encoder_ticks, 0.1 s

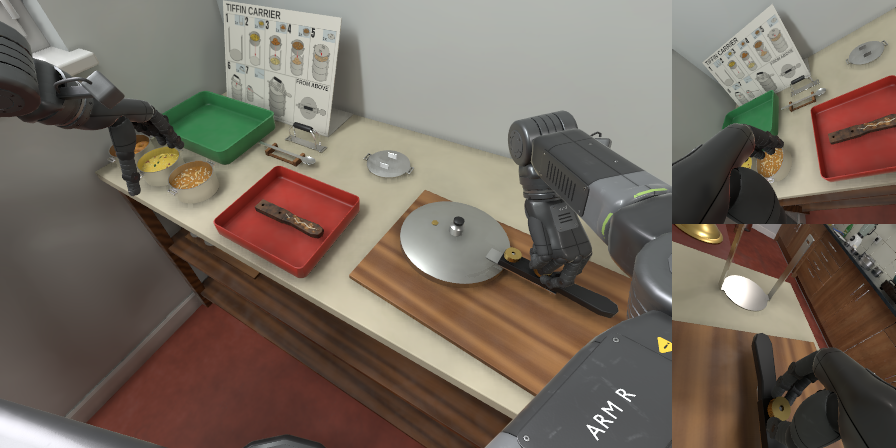R joints 115 44 -120 64 100 -115 165, 505 -448 870, 0 0 -100, -88 -47 0, 19, tips 15 28 124, 24 62 125, 5 62 126, -10 43 56, -22 42 51. L joints 117 52 -73 118 80 -97 64, 467 192 1051, 0 0 -100, -100 0 0, 96, tips 15 12 123, 21 -106 124, 4 -106 125, -13 -107 122, -28 -104 102. Torso joints 187. Base. Camera 118 -206 1368, 64 20 -75, 22 -97 -7
3361,2553,678,2773,3182,744,3927,19,15,28,124,24,62,125,5,62,126,-10,43,56,-22,42,51,3376,2639,1217,3393,2962,945,2775,96,15,12,123,21,-106,124,4,-106,125,-13,-107,122,-28,-104,102,187,0,0,2048

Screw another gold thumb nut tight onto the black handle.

3369,2559,676,2802,3159,751,3894,20,15,28,124,24,64,125,5,64,126,-10,41,56,-21,42,51,3376,2639,1217,3393,2962,945,2776,96,15,12,123,21,-106,124,4,-106,125,-13,-107,122,-28,-104,102,188,0,0,2048
